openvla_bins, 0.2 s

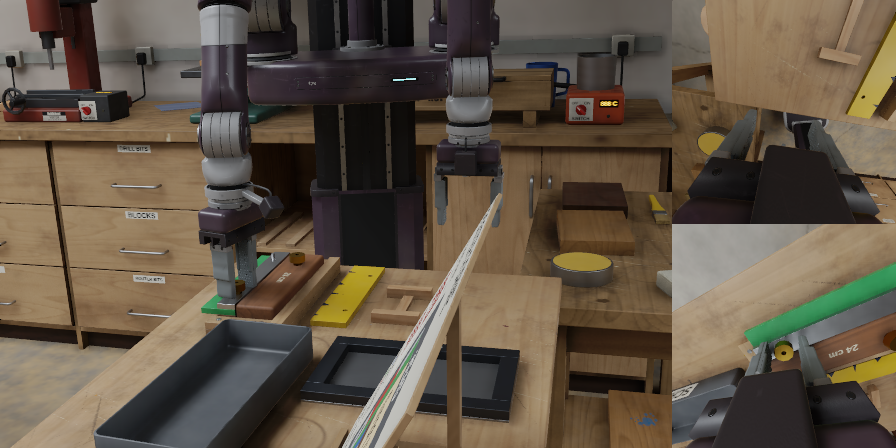R -148 89 1226, 4 96 28, 51 -26 82, 40. L 213 -11 1323, 4 96 28, -96 -4 29, 75. Base. Camera 478, -5 -96 -28

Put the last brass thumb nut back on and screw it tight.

125 115 125 128 126 128 109 113 129 128 127 97 119 196 128 128 128
